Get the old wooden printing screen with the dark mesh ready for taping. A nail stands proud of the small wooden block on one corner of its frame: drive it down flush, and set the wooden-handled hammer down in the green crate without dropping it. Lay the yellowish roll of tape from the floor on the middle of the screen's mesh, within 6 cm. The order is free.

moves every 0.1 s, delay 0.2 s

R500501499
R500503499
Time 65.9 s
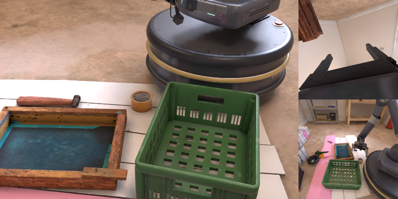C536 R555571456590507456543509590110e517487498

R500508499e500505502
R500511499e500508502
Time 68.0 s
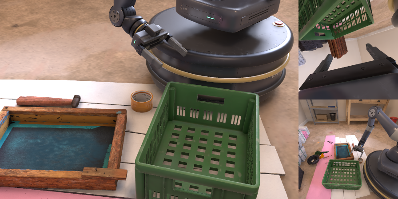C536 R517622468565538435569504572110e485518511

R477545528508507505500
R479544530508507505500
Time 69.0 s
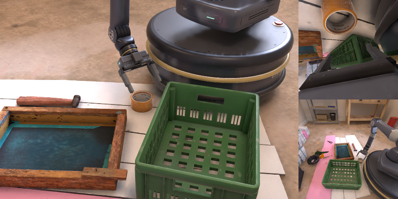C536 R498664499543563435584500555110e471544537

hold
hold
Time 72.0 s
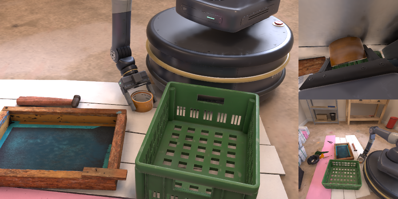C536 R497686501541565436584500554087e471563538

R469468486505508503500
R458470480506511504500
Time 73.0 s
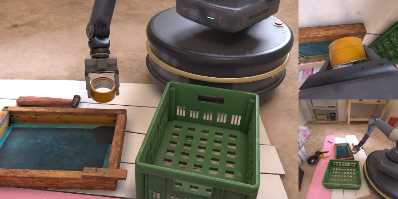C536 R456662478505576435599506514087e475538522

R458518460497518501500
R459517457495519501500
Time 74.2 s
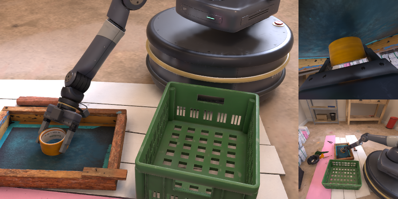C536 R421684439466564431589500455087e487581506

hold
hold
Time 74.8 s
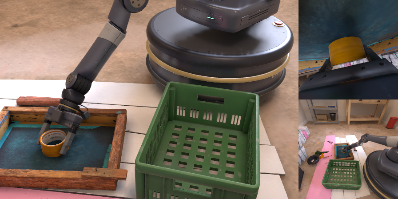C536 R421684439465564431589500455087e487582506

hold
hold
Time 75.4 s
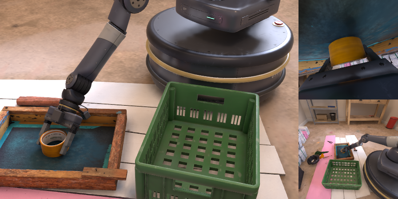C536 R421685439465564431589500455087e487582507

R500506499
R500501500
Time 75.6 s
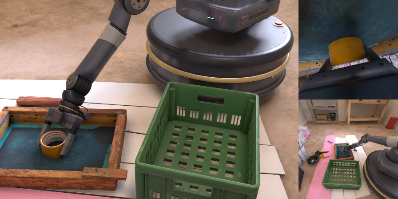C536 R421686439465564432589500455087e487584507

hold
hold
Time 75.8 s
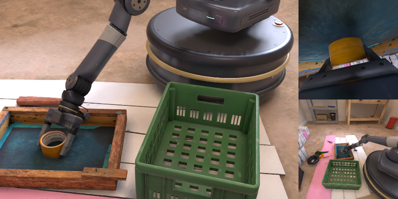C536 R421686440465564432589500455087e487583507

R499501499
hold
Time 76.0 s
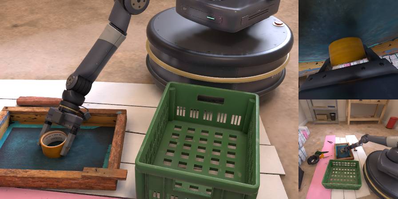C536 R421686440465564432589500455087e487583507

hold
hold
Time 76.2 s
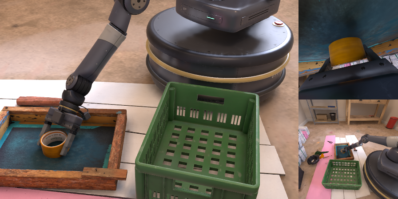C536 R421686439465564432589500455087e487583507

R499501500500500500524
hold
hold
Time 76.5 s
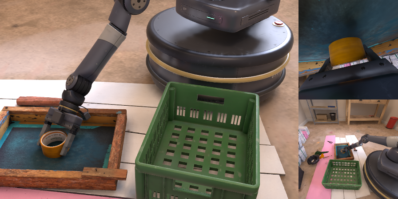C536 R421686439465564432589500455087e487583507

R500502499
hold
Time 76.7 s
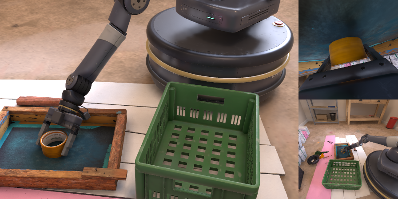C536 R421686440465564432589500455105e487583507

hold
hold
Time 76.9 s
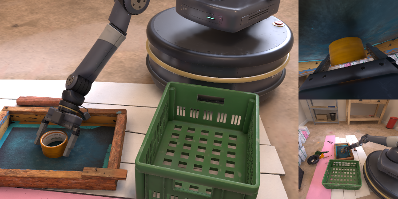C536 R421686439465564432589500455110e487583507

hold
R499489500
R499476499501499501500
R500463498502494503500
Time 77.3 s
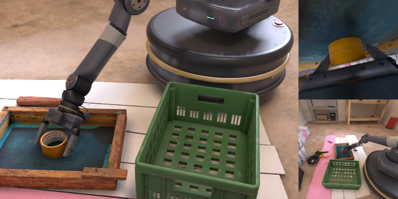C536 R421686439465564432589500455110e487581506

R504459499504488505500
R506465500507482508500
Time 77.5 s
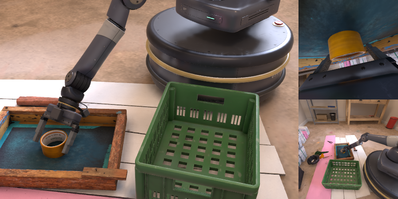C536 R421679439466564432590501456110e484571505

R509475502509478510500
R510484505509476510500
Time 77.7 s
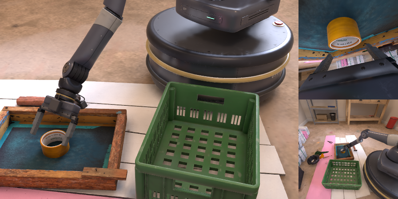C536 R422669439470565431594507466110e482562505

R509485507510475510500
R509488511511475509500
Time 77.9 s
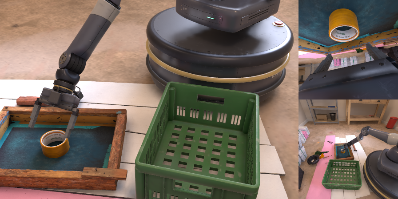C536 R424664440476568431597517483110e482557505

R509488514511475509500
R509490518512476508500
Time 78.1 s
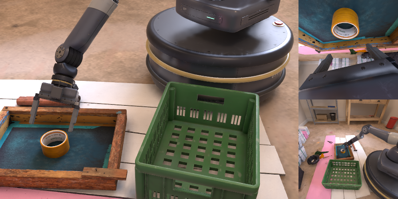C536 R426661441484572432597524503110e481552506

R508490521513476508500
R506490524513476508500
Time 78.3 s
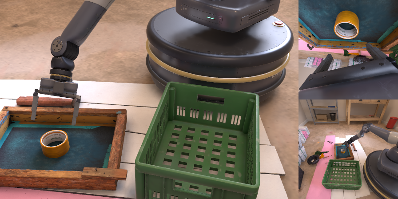C536 R428659445491576436593530523110e480548507

R505491528514477507500
R503491532515477507500
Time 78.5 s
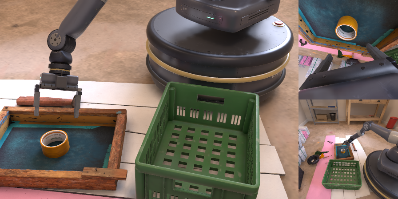C536 R430656450497582443585532542110e480543509

R501493535515477506492
R499499537516478505500
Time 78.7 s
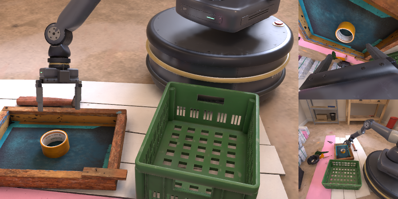C536 R431654456502588452575531559110e480539510

R496507539517478505476
R493518543519478505500
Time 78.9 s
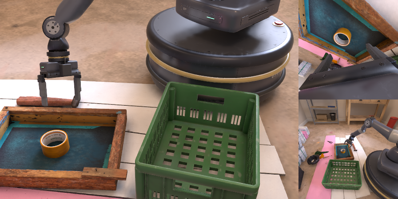C536 R431652464505592462562527574104e480537511

R491526544519479504471
R489530547520480503500
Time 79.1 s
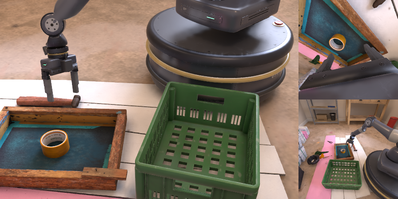C536 R430654473507597475548519586089e479538512

R486529548520481503472
R485525547520482503500
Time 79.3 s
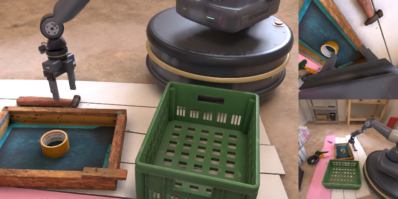C536 R429660483507599490533507594071e478544513

R485520544519483503482
R487515535516487502500
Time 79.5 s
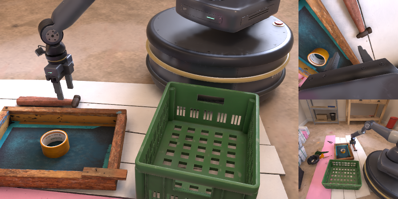C536 R426666493505600506520493598053e477550514

R491510525512491502500
R496505512506495501500
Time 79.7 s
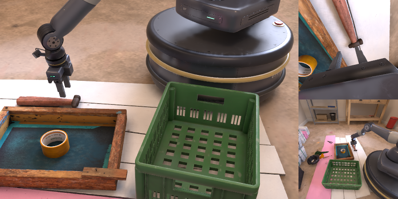C536 R423669502502598520508480598040e477555514

R498503504
hold
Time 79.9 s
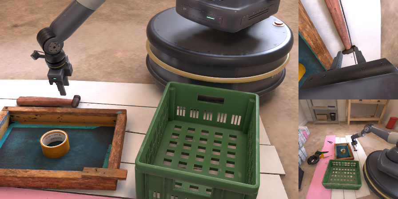C536 R421671507500596527503473596040e477556515

hold
hold
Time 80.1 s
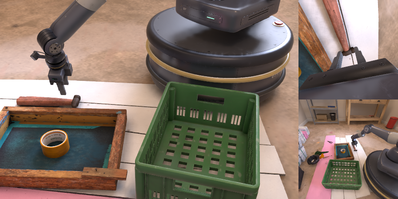C536 R421671507500596527502473596040e477557515

hold
R501501499
hold
R500500499
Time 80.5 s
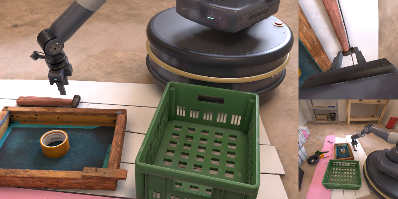C536 R421671507500596527502473596040e477557515

hold
hold
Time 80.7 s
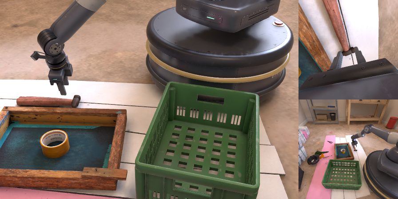C536 R421671507500596527502473596040e477557515

hold
R500510499500501500500
R500520499501502501500
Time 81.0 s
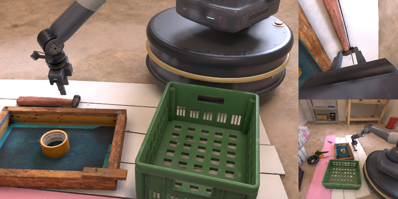C536 R421671507500596527502473596040e477556515

R500528500501502501500
R499530500500502500500
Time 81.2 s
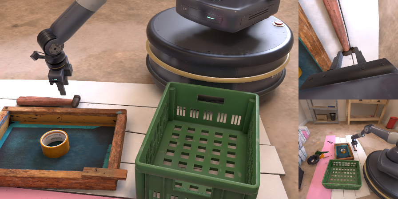C536 R421673507500596527503473596040e477561515

R499526502500501500500
R499520504
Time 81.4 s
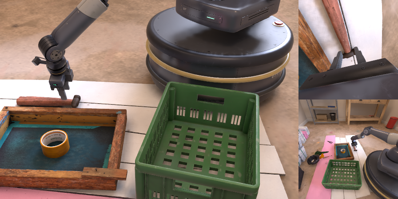C536 R421679507500596528505472596040e478569515

R499515503
R500513503
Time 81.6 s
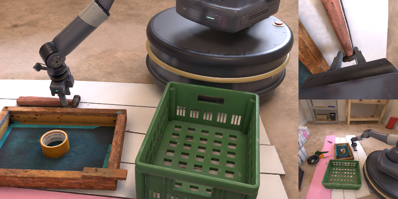C536 R421684507500596528505472596040e479574516

R500507502
R500503501
